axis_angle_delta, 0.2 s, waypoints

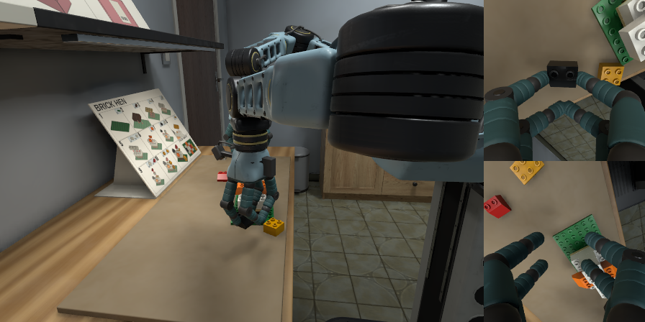R 419 -44 930, -3 2 -100, -92 39 3, 44, tips 19 -30 131, 19 30 131, -19 29 131, -19 -29 131. L 371 205 880, 1 1 -100, -51 -86 -1, 24, tips 19 18 129, 19 -22 131, -19 -4 125, -19 5 125. Base. Camera 285 691 1157, 19 -93 -32, -98 -19 -4

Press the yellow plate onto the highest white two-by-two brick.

right position: 1.4 -6.4 -2.0; rotation: -0.03 -0.02 -1.00 29.0; gripper: 4.4; thumb: 0.0 0.0 0.0; index: 0.0 -0.1 0.0; middle: 0.0 0.1 0.0; ring: 0.0 -0.1 0.0
left position: 0.4 -2.6 1.5; rotation: 0.01 0.00 1.00 32.0; gripper: 0.9; thumb: 0.0 -4.0 -2.7; index: 0.0 5.6 -5.4; middle: 0.0 3.7 -3.9; ring: 0.0 -3.8 -4.0
